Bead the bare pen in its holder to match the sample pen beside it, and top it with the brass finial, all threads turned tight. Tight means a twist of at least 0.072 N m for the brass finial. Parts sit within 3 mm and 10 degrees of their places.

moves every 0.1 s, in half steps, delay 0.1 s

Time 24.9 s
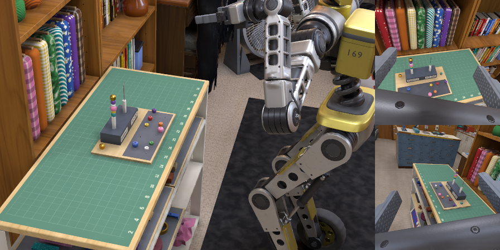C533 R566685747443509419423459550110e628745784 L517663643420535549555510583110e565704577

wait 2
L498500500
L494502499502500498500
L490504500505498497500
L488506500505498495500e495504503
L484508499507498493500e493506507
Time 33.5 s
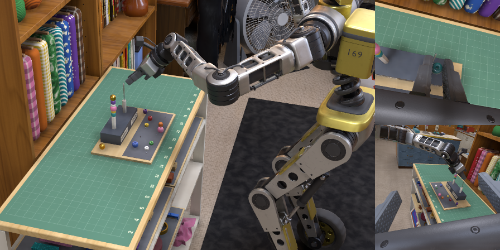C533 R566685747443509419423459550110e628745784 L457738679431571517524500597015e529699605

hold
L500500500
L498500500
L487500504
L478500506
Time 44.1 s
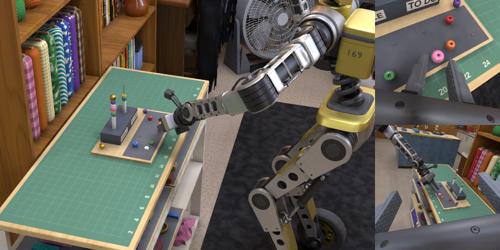C533 R566685747443509419423459550110e628745784 L487769660456567560580500559027e549690582

L485522524500500498500
L483524523
L486520518
L492512509
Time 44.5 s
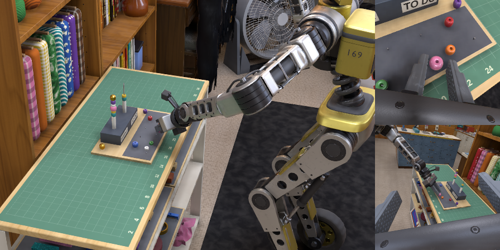C533 R566685747443509419423459550110e628745784 L485772663456567560580500559027e546694585

L495506505
hold
L500500500
hold
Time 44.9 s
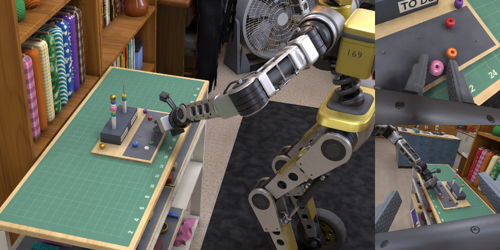C533 R566685747443509419423459550110e628745784 L483775665456567560580500559027e544696587

L500500500500500500489
L500500500
hold
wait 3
L500468500
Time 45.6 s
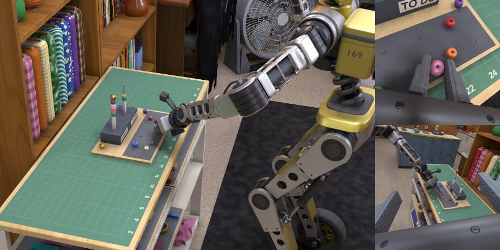C533 R566685747443509419423459550110e628745784 L484775665456567560580500559020e544696587

L496434501500498500500
L482416507500494500500
L467414512500492500500
L448422519500492500500e486490508
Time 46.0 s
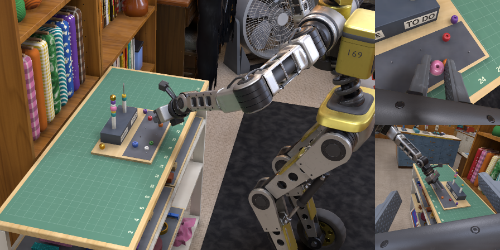C533 R566685747443509419423459550110e628745784 L482763666455567559579500561020e547691584

L436432525500492500500e472496521
L432438526500492500500
L436444525500492502500
L445452520500492502500
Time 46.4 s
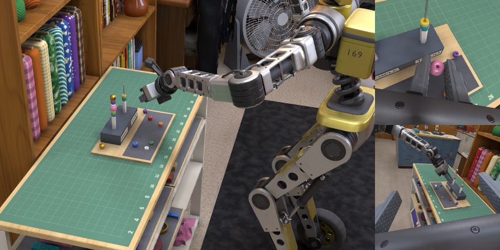C533 R566685747443509419423459550110e628745784 L469747671452567556575499566020e542690588

L452458515500490500500
L463468511500490500500
L474478509500492500500
L485486505
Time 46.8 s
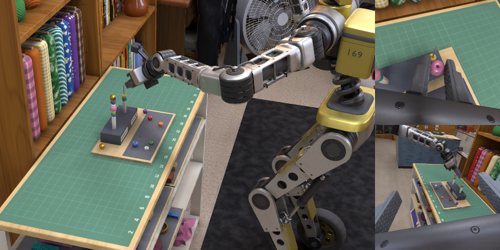C533 R566685747443509419423459550110e628745784 L458738674448568552571500571020e536691594

L494496501500498502500
hold
hold
L490500510
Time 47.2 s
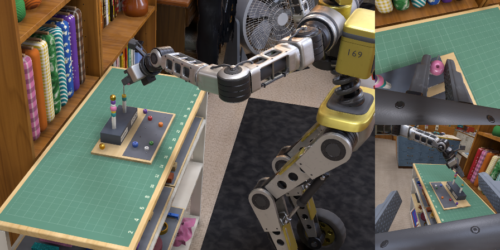C533 R566685747443509419423459550110e628745784 L456736675446567551569500572020e535691595

L480500521
L479500523
L485500515
L490502508
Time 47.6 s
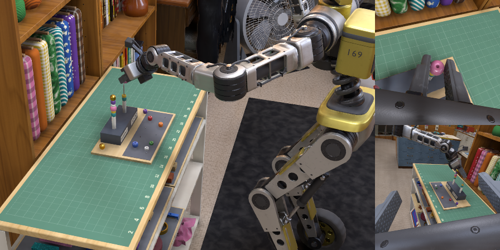C533 R566685747443509419423459550110e628745784 L453736679446567551569500572020e532692599

L495506503
L500510500
L502514500
L500526500
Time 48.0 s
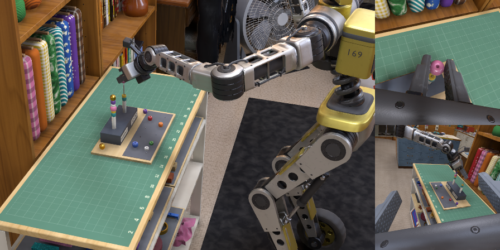C533 R566685747443509419423459550110e628745784 L452737680446567551569500572020e531692600

L500538500
L500542500e497508506
L500540500e497506506
L500526500e500504502
